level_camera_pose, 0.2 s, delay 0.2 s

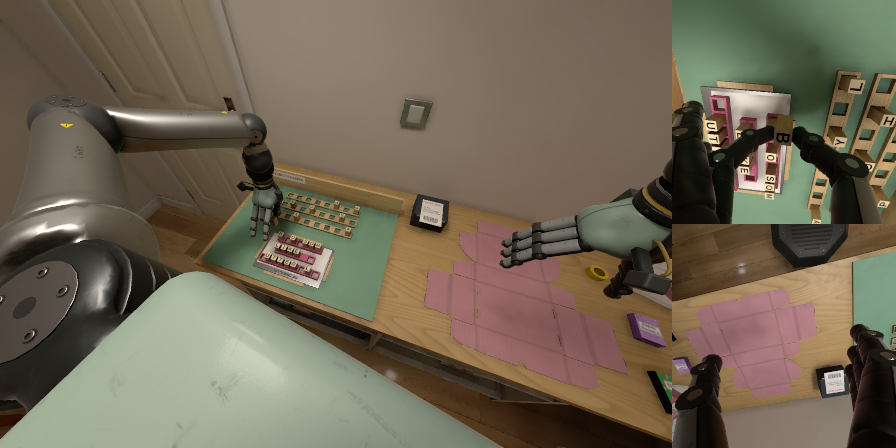R 367 338 162, 0 100 0, -88 0 47, 126, tips 0 -75 145, 23 74 147, 0 74 147, -23 74 147. L -217 602 484, -3 100 -7, 34 8 94, 13, tips 0 16 145, 23 -85 142, 0 -15 146, -23 -84 143. Base. Head 28 53. Camera 713, 0 80 60, 100 0 0
R592584291500600500412500547126t500500500i500500500m500500500r500500500 L446651371497600493534508594013t500500500i500500500m500500500r500500500 B500500500 E500500

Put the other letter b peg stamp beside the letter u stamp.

L439651350497600493534507594000t500493497i500506502m500513495r500505502
